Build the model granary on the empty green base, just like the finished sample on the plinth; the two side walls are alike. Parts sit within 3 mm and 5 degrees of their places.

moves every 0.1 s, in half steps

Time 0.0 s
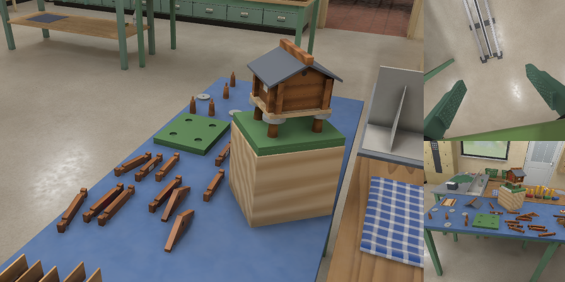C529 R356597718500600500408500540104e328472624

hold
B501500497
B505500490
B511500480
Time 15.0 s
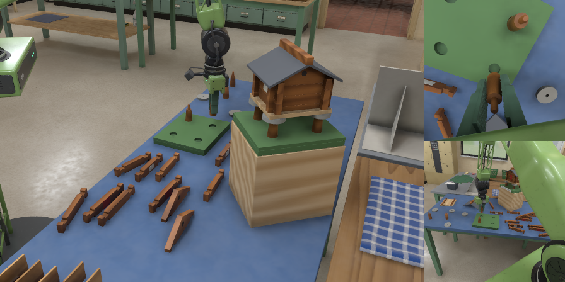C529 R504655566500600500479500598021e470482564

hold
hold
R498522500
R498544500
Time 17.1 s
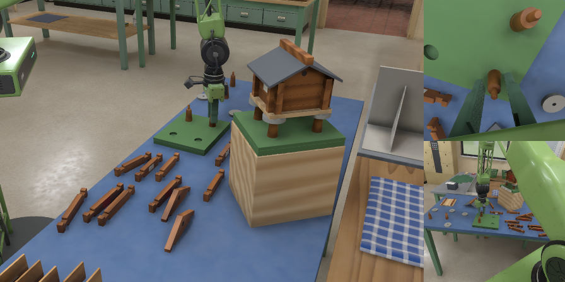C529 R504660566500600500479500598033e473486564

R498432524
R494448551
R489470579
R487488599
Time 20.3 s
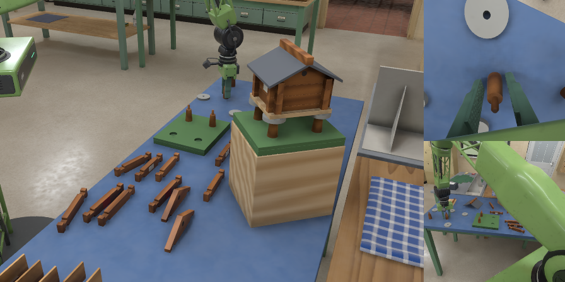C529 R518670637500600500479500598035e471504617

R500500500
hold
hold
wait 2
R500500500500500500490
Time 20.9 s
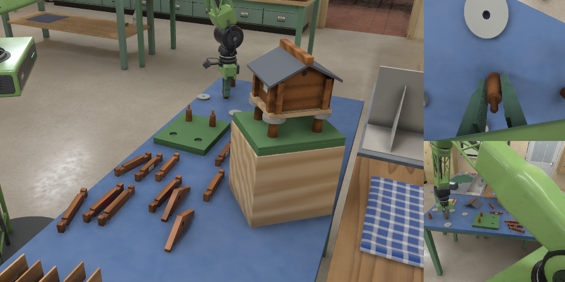C529 R518670637500600500479500598021e471504617

hold
hold
hold
hold
R500478498
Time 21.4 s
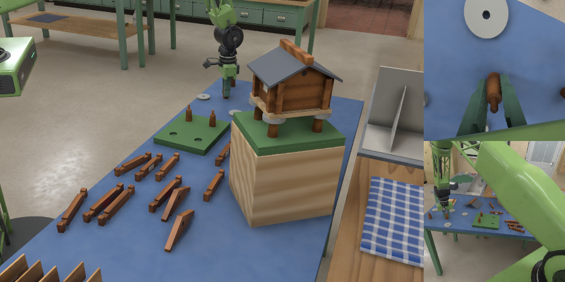C529 R518670637500600500479500598021e471504617

R497456492
R492444470
R486448447
R480460421
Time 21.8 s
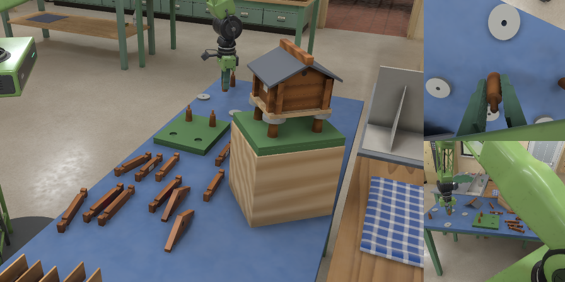C529 R516659629500600500479500598021e467494611

R475470405
R475480400
R473484398
R469484398
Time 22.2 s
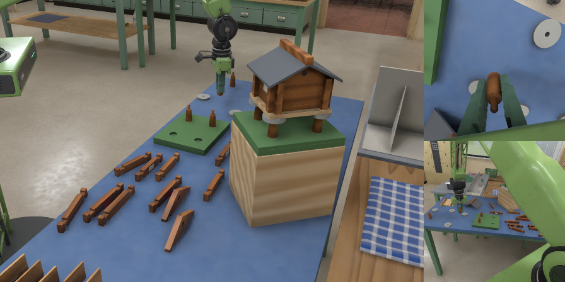C529 R510654606500600500479500598021e467485596

R465486400
R459486403
R453486405
R445486408
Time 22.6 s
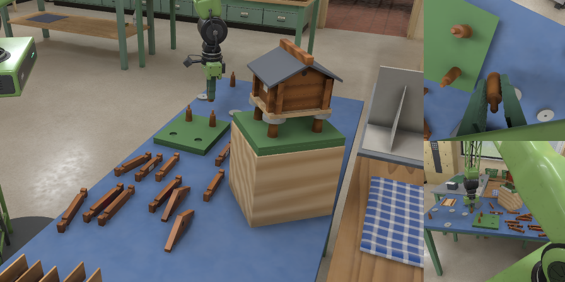C529 R501651585500600500479500598021e466479581

R442486412
R438484416
R432486419
R430488421
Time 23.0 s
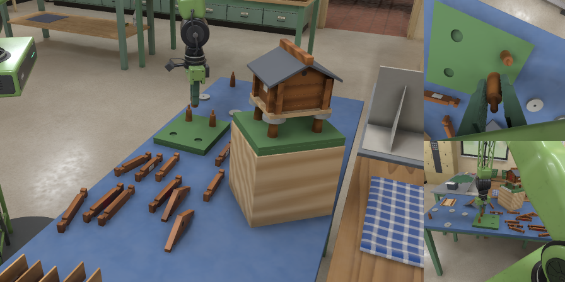C529 R487648567500600500479500598021e463473567

R428492423
R433506429
R444520438
R463532458
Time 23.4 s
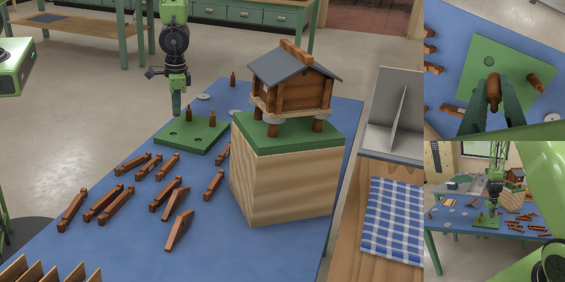C529 R474651552500600500479500598021e463472553

R481536479
R493526492
hold
R498500500
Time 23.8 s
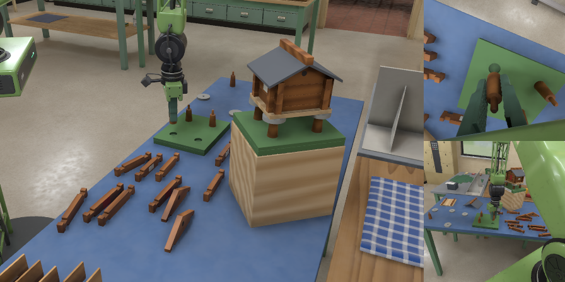C529 R472655550500600500479500598021e467476550

hold
hold
R500522500
R498544500
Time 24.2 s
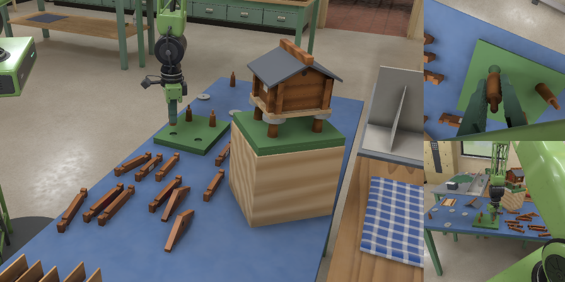C529 R472658550500600500479500598021e468478550

R500548500
R500536500
R500524500
R500518500
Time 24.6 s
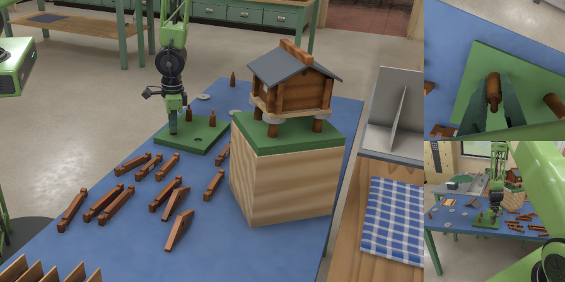C529 R472666550500600500479500598021e473486550

R500512500
R500510500
hold
R500502500
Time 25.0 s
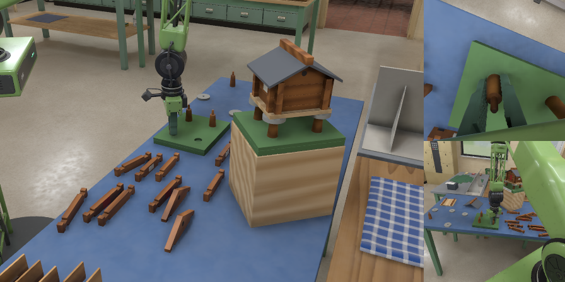C529 R472667550500600500479500598021e475488550

hold
hold
R500502500500500500512
hold
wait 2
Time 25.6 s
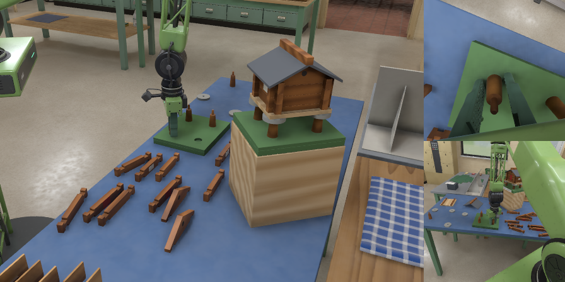C529 R472667550500600500479500598033e475489550

R500488500
R500466500
R500442502
R500428506
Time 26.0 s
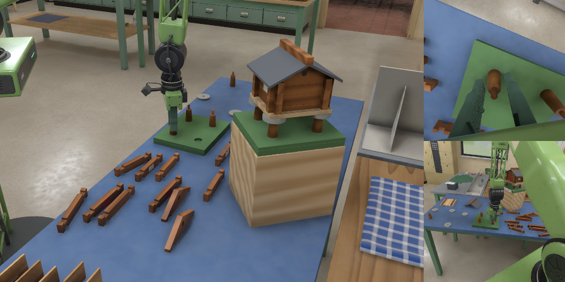C529 R472660550500600500479500598033e470482550

R506432522
R511446545
R519466573
R525484593
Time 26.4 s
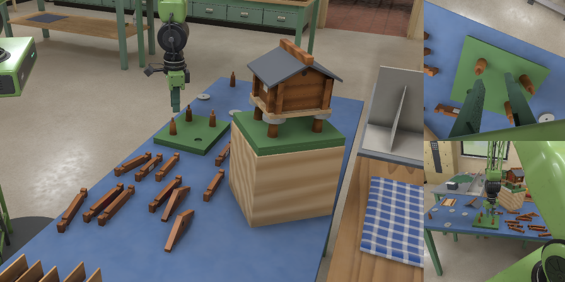C529 R474649560500600500479500598033e462470559

R527494602
R525500602
R527504602
R529506604
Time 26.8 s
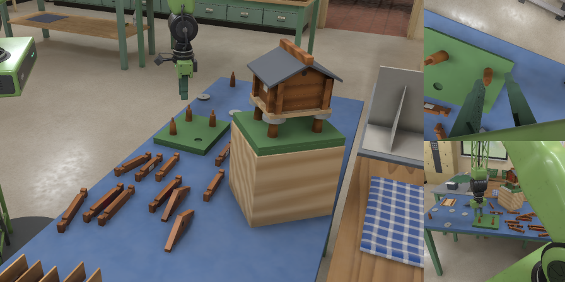C529 R480648582500600500479500598033e461471579

R531504604500500500503
R533504602500500500503
R537504600
R541504599
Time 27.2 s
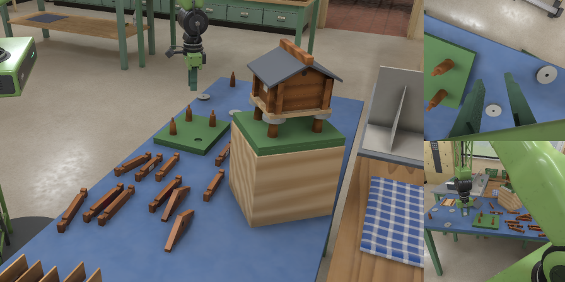C529 R487649604499600499479501598033e459474596

R543504597
R547504597
R551504595
R553504593
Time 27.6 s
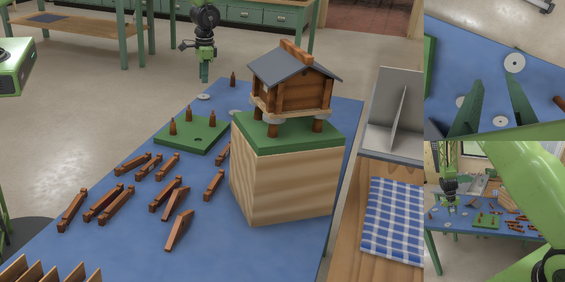C529 R497650626499600499479501598036e458479610

R556504590
R560506588
R562504588
R562504586
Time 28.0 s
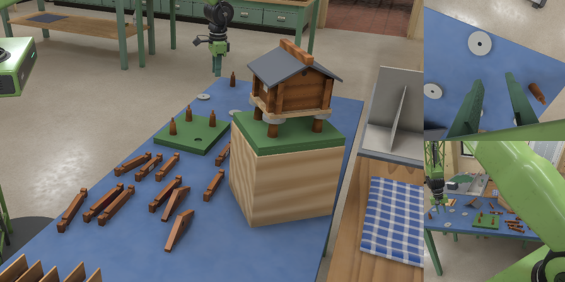C529 R509651645499600499479501598036e459487620

R562504586
R564504586
R555504576
R542504559
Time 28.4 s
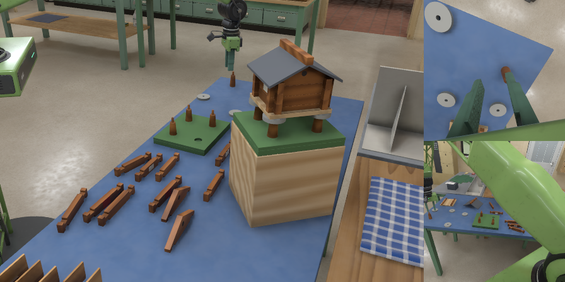C529 R522651664499600499479501598036e461497630

R527502536
R511500515
hold
hold
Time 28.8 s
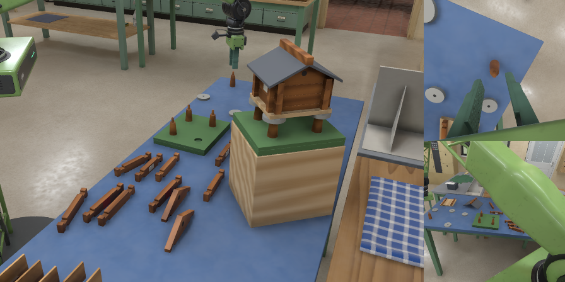C529 R525652669500600499479500598036e461500632

hold
hold
R500526500
R502554500
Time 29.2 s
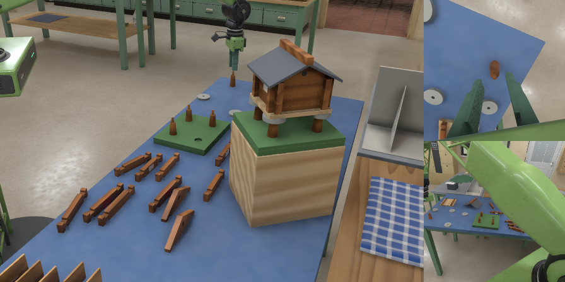C529 R525655669500600500479500598036e462501632

R502568500
R500562500
R500550500
R500538500
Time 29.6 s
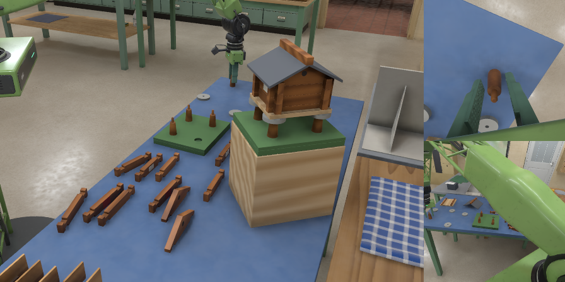C529 R526668669499600499479500598036e466511634

R500522500
R500512502
hold
R500502500
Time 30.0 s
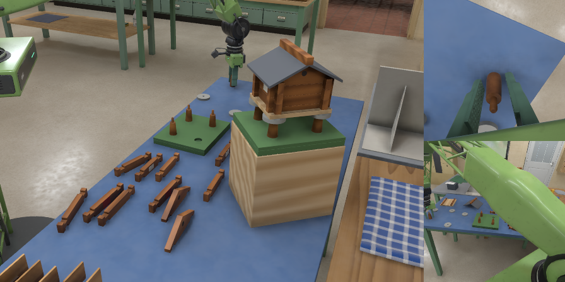C529 R526670669500600500479500598036e467514635

R500500498500500500478
hold
hold
hold
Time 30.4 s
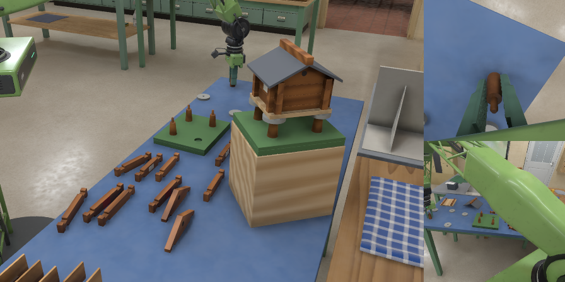C529 R526670669500600500479500598021e467514635

hold
hold
R498480498500500500490
R495462490
R484458465
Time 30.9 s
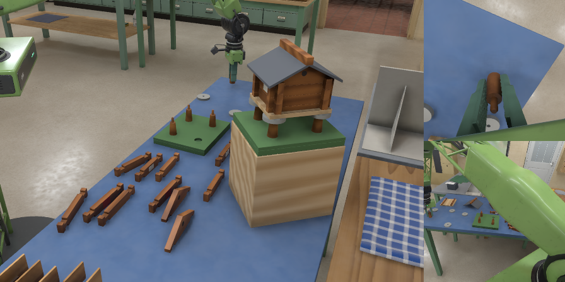C529 R525665667500600500479500598021e466510634

R470468438
R458478417
R453482405500500500500
R453488401
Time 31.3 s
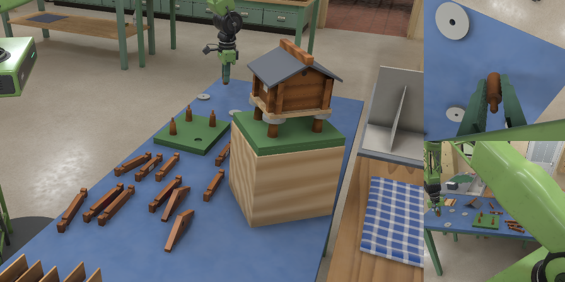C529 R516661648500600500479500598021e464499624

R451490399
R453488399
R455488399
R459488397
